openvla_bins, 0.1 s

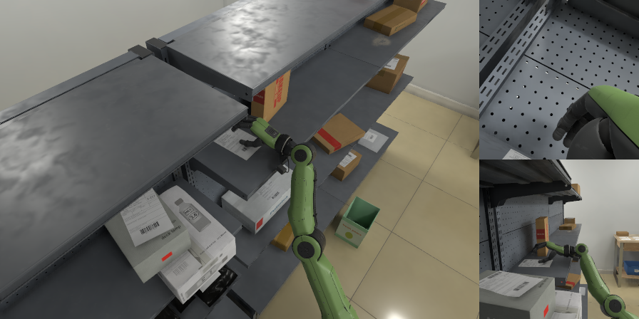R 0 -80 1012, -72 7 69, -44 -82 -37, 36, tips 16 23 123, 21 74 125, 4 74 125, -12 75 122. Camera 819, 0 -66 -75

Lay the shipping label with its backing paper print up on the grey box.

128 129 128 128 128 128 119 128 127 128 128 128 128 128 128 128 128 128 128
